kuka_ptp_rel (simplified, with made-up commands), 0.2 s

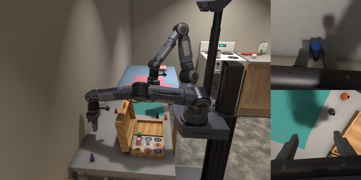R joints -36 17 -19 129 -20 43 4, 321 -139 181, 0 0 -100, -50 87 0, 69. L joints 10 75 31 40 -52 76 16, 672 200 71, 0 0 -100, 0 100 0, 24. Torso joints 579. Base. Camera 311 1249 783, 9 -92 -38, -99 -10 0

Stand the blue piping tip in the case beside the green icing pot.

R: PTP_REL {A1 -0.02, A2 -0.10, A3 0.01, A4 -0.05, A5 0.02, A6 0.16, A7 -0.03}
L: PTP_REL {A1 -1.03, A2 -3.72, A3 3.12, A4 -0.73, A5 -0.88, A6 5.50, A7 0.05}
L: GRIP(18.1)
